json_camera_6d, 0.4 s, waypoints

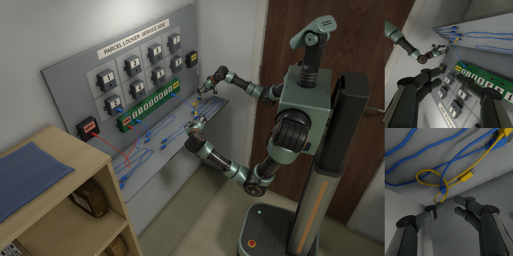R 65 -242 1818, -48 39 79, -79 21 -58, 19, tips 0 -18 143, 12 18 145, -12 18 145. L 17 -40 1364, 2 -44 90, -89 41 22, 26, tips 0 22 145, 12 -22 147, -12 -21 146. Base. Camera 1849, -5 -78 -62
{"right": {"position": [0.065, -0.242, 1.818], "rotation": [0.391, 0.898, -0.202, -0.787, 0.212, -0.579], "gripper": 0.019, "thumb": [0.000, -0.018, 0.143], "index": [0.012, 0.018, 0.145], "middle": [-0.012, 0.018, 0.145]}, "left": {"position": [0.017, -0.040, 1.364], "rotation": [0.459, 0.804, 0.378, -0.888, 0.405, 0.217], "gripper": 0.026, "thumb": [0.000, 0.022, 0.145], "index": [0.012, -0.022, 0.147], "middle": [-0.012, -0.021, 0.146]}, "base": [0.000, 0.000, 0.000]}

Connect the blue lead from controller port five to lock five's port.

{"right": {"position": [0.079, -0.214, 1.798], "rotation": [0.297, 0.790, -0.537, -0.952, 0.203, -0.228], "gripper": 0.030, "thumb": [0.000, -0.025, 0.146], "index": [0.012, 0.023, 0.147], "middle": [-0.012, 0.023, 0.146]}, "left": {"position": [0.016, -0.040, 1.364], "rotation": [0.459, 0.804, 0.378, -0.888, 0.405, 0.218], "gripper": 0.026, "thumb": [0.000, 0.022, 0.145], "index": [0.012, -0.022, 0.146], "middle": [-0.012, -0.021, 0.146]}, "base": [0.000, 0.000, 0.000]}
